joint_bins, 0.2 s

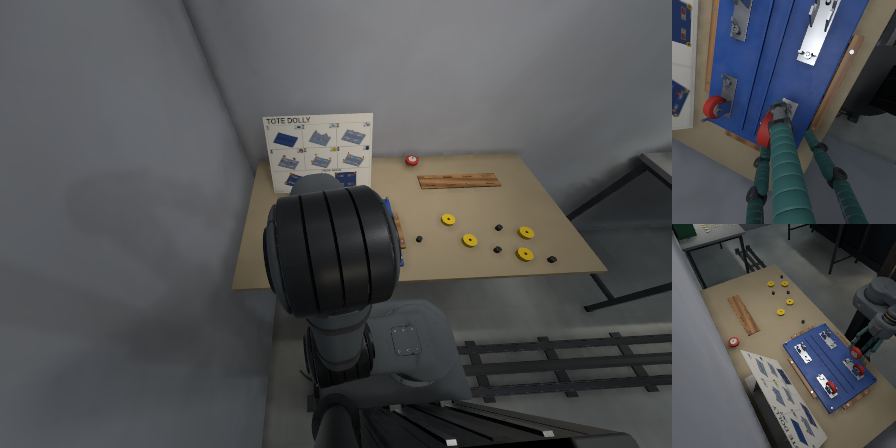R joints -92 84 1 144 -16 17 43, 359 184 129, 35 0 -94, -46 -87 -17, 69. Torso joints 733. Base. Camera 11 165 735, 56 -4 -83, -6 -100 0

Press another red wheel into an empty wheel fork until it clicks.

116 178 132 124 180 127 43 119 128 128 128 128
